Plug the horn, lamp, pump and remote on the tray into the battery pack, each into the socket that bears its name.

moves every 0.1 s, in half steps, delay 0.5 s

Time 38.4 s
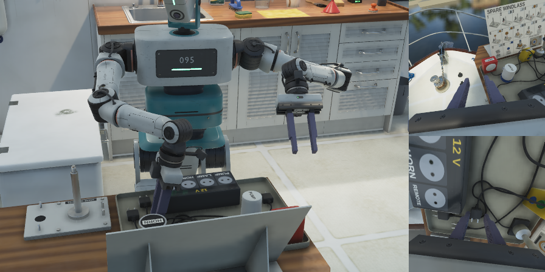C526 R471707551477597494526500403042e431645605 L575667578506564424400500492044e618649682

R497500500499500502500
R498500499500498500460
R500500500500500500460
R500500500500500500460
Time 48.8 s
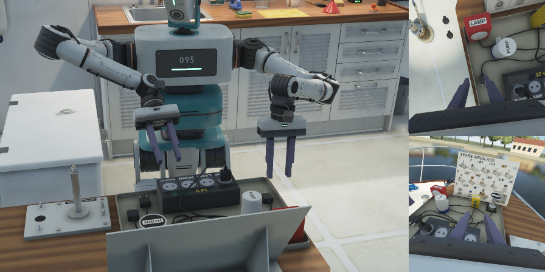C526 R473670564530554422407499464043e383603622 L555690579499600498402498479044e595642642

R422494447508496503500e472516529
R439496461e483510519
R461496475503498502500
R481498488
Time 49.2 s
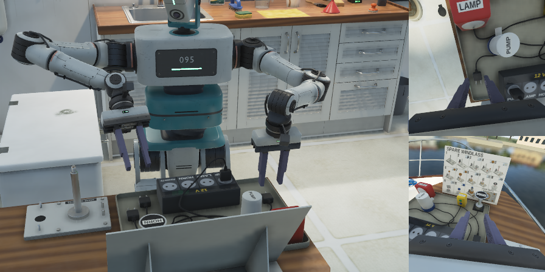C526 R453669551531560427408500461043e366612634 L551695580496599516403500476044e587639635

hold
hold
hold
hold
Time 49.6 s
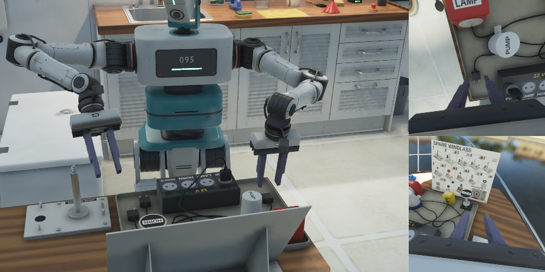C526 R440668542532564430409501459043e362615639 L551695580496598517403500477044e586639635

hold
L500510500507498501500
L502518501515498504500e478498486
L502530501524500506500e460496477
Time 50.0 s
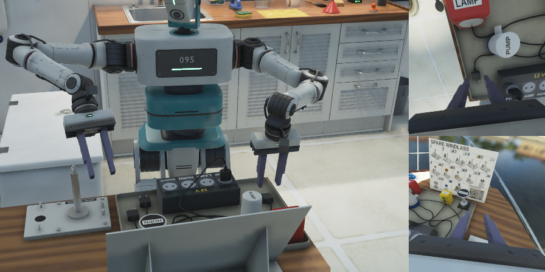C526 R439667542532564430409501459043e362615639 L551695580496599517403500477044e586639635

L502534501526500505500
L499536504524498506500
L498536509518498503500
L500534510509500502500
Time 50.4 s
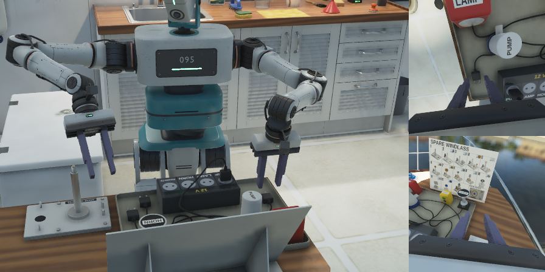C526 R439667542532564430409500459043e362615639 L551698580494597524403500476044e584639634

L497532510
L498524509
L499516504
L500508503
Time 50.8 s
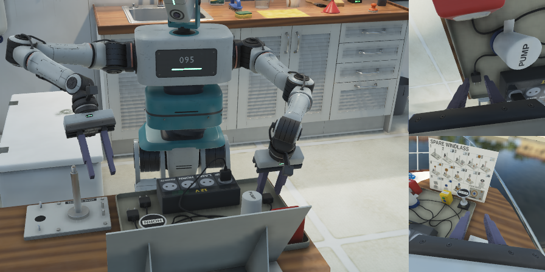C526 R439667542532564430409500459043e362615639 L551704581490592539403500475044e573641628

hold
L500500500
L500500500500500500460
L500500500500500500460
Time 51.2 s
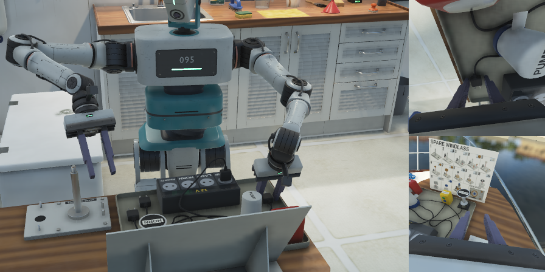C526 R439667542532564430409500459043e362615639 L550710583490591540403500475044e574644629

L498500499500500500460
hold
L500500500
L500500500500500500467
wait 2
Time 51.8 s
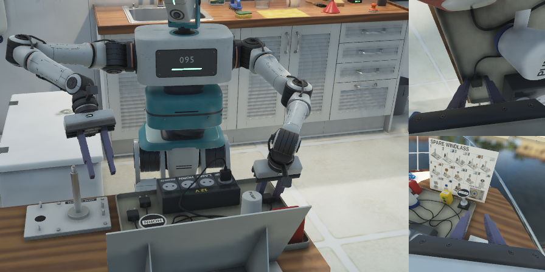C526 R439667542532564430409501459043e362615639 L550710583490591540403500475044e574644629

L501488498496500499500
L500476497490500497500
L493460502479500494500
L484446511472500494500
R500500500 L472438524468500493500
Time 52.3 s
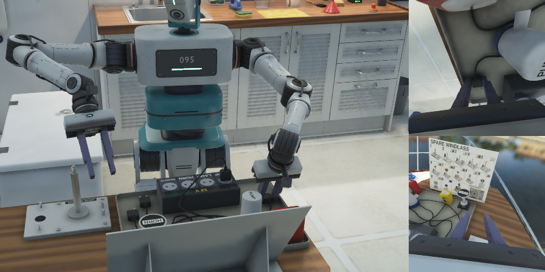C526 R439667542532564430409501459043e362615639 L550710583490591539403500475033e574644629

L457438535468500493500
L450440542466500492500
L447440545466500492500
L446440544465500493500
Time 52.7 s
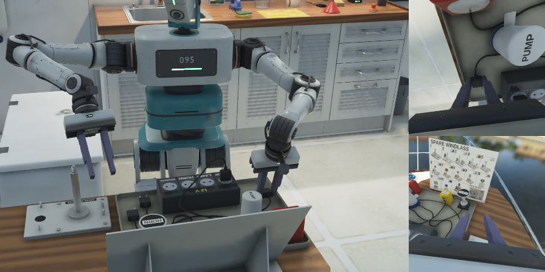C526 R439667542532564430409501459043e362615639 L548700584495597522403501475033e584640634

L447440540466500492500
L444450530466500492500
L438462515466500492500e472462478
L434478497466500492500e455450470
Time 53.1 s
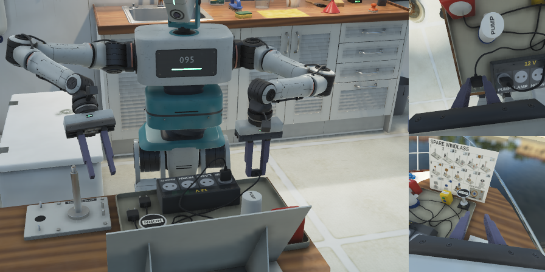C526 R439667542532564430409501459043e362615639 L537687593502600495403500475033e594635641

L431488485465500490500
L427492479463500492500
L429494478465502493500e420470463
L429494478466502492500e416458468
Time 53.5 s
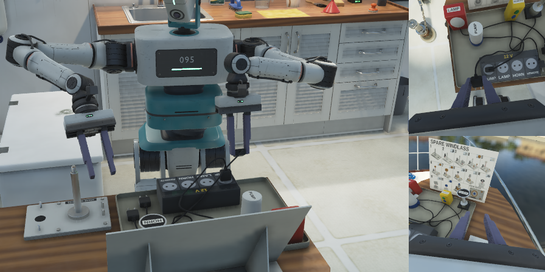C526 R439667542532564430409501459043e362615639 L526678598507596472403500475033e592628639

L429492478463500492500e402454473
L434496477463500492500e399458480
L441502475465500490500e401464487
L456516471465500490500e408478492
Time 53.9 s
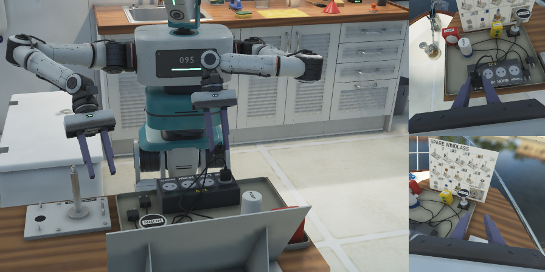C526 R439667542532564430409500459043e362615639 L509676593515582445403500475033e577620630

L473528466466500492500e422502493
L486536466468502493500
L493538470472502494500
L497528480481502495500
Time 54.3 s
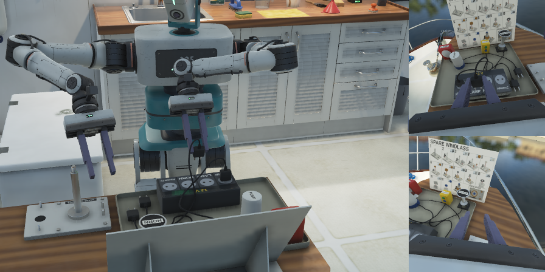C526 R439668542532564430409500459043e362615639 L497675589520565427403500474033e555611626

L500516490490500497500
L501508496
hold
hold
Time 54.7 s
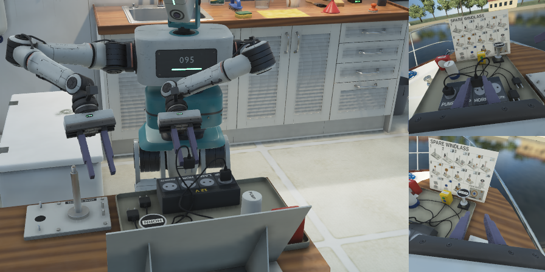C526 R439667542532564430409500459043e362615639 L492683581523542412403500475033e540615624

hold
hold
L500506500
L503514500
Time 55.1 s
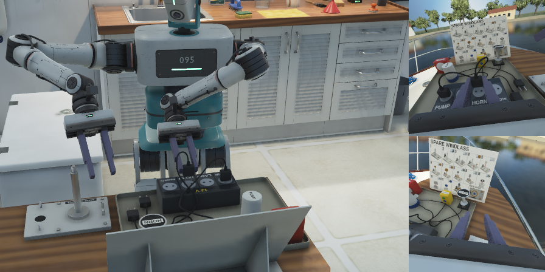C526 R439667542532564430409500459043e362615639 L492685580523540411403500475033e538617624

L503518500
L500518500
L500516500502502501500
L501516498
L501512498503500500500
hold
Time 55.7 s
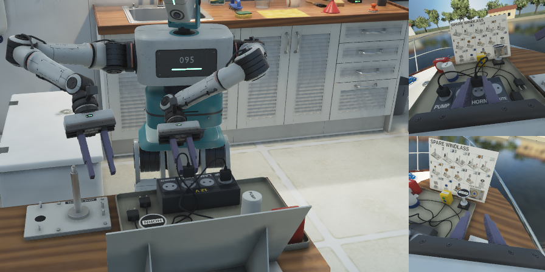C526 R439667542532564430409501459043e362615639 L493687580523540411403500475033e538619623

hold
hold
L503518500504500501500
L504526498
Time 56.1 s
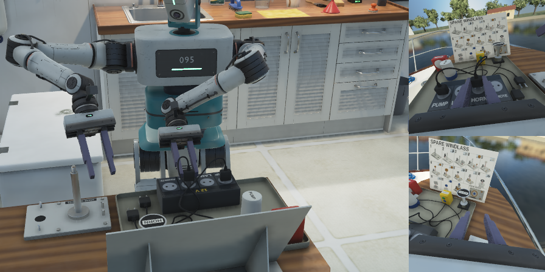C526 R439667542532564430409500459043e362615639 L493689580523540411403500475033e537620623

L504534498507500501500
L502534497508500499500
L504542495510502500500
L505546496512502501500
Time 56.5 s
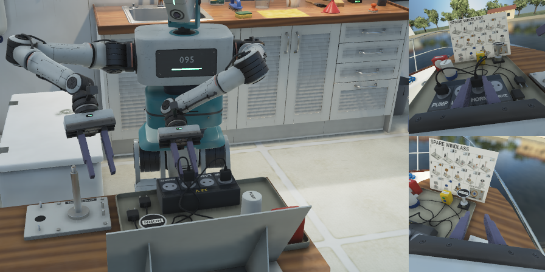C526 R439667542532564430409500459043e362615639 L493689580523540411403500475033e537620623

L505540496
hold
hold
L504522498507500501500
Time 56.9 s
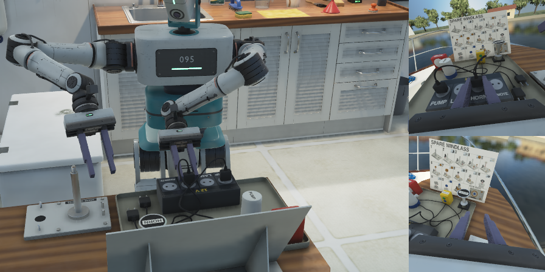C526 R439667542532564430409500459043e362615639 L493692580522541411403500476033e537622623

L500508500503498500500
L500500500500498500500e494494501
L500496500e490492503
Le493494502
hold
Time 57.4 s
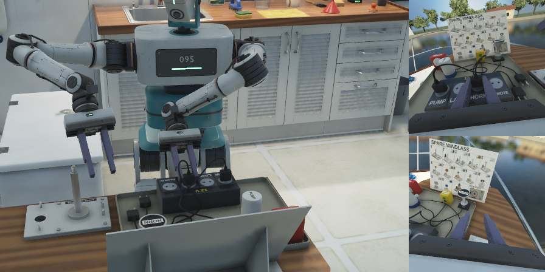C526 R439667542532564430409500459043e362615639 L493692580522540411403500476033e537623623

hold
hold
L500496500497500500513
hold
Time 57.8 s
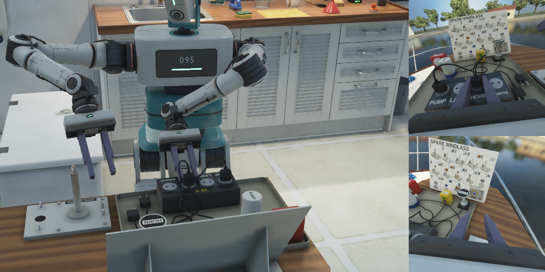C526 R439668542532564430409501459043e362615639 L493692580523540411403500475033e536622623

hold
hold
L500502503
hold
hold
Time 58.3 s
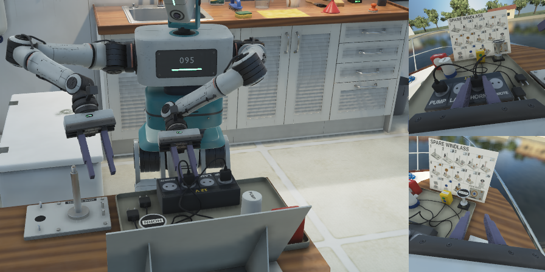C526 R439667542532564430409501459043e362615639 L493692580523540411403500475033e536621623

hold
R503506502506500502500 L498496509503500500500
R506512505512502504500 L494486518506502499500
R512522507518504506500 L495470526509504502500
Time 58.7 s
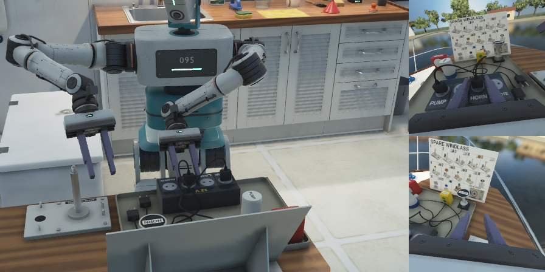C526 R439667542532564430409501459043e362615639 L493691580523539411403499475046e536621623

R517530511525504510500 L501454531510506503500
R520536513530504513500 L514434521510506503500e538424517
R522536514533504513500 L527422508510506500500e553408526
R521536516533504513500 L544428499510506500500e579428528
R521534516533504513500 L563444490509504502500e600452531
